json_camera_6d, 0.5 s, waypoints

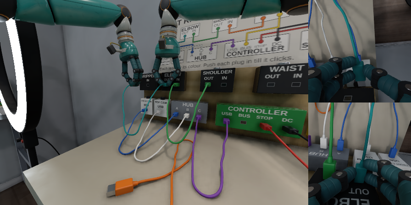R 45 -81 401, -2 96 27, -96 -10 27, 9, tips 0 -13 145, 12 13 146, -12 14 147. L -87 -83 423, 13 97 20, -77 -3 64, 8, tips 0 12 144, 12 -13 146, -12 -13 147. Base. Head 0 9. Camera 172, 0 -99 -16
{"right": {"position": [0.045, -0.081, 0.401], "rotation": [-0.287, 0.255, -0.923, -0.958, -0.100, 0.270], "gripper": 0.009, "thumb": [0.000, -0.013, 0.145], "index": [0.012, 0.013, 0.146], "middle": [-0.012, 0.014, 0.147]}, "left": {"position": [-0.087, -0.083, 0.423], "rotation": [-0.623, 0.242, -0.744, -0.771, -0.028, 0.637], "gripper": 0.008, "thumb": [0.000, 0.012, 0.144], "index": [0.012, -0.013, 0.146], "middle": [-0.012, -0.013, 0.147]}, "base": [0.000, 0.000, 0.000], "head": [0.001, 0.161]}

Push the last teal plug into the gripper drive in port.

{"right": {"position": [0.055, -0.099, 0.374], "rotation": [-0.290, 0.259, -0.921, -0.957, -0.106, 0.271], "gripper": 0.022, "thumb": [0.000, -0.020, 0.145], "index": [0.012, 0.019, 0.147], "middle": [-0.012, 0.020, 0.147]}, "left": {"position": [-0.053, -0.084, 0.427], "rotation": [-0.623, 0.242, -0.744, -0.770, -0.028, 0.637], "gripper": 0.000, "thumb": [0.000, -0.006, 0.135], "index": [0.012, 0.001, 0.141], "middle": [-0.012, 0.004, 0.140]}, "base": [0.000, 0.000, 0.000], "head": [0.001, 0.161]}
